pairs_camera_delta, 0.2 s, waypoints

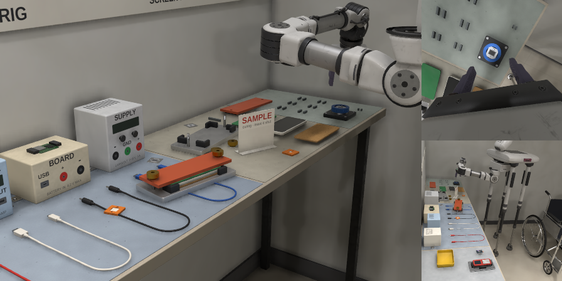R 430 -190 1745, -1 82 57, 100 -1 3, 75. Base. Camera 524, -1 -94 -33

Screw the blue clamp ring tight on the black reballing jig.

position x=+1 y=-33 z=-49 rotation rx=+21.1 ry=+0.2 rz=+0.4 | base forward=+0 left=+0 turn_left=+0.0
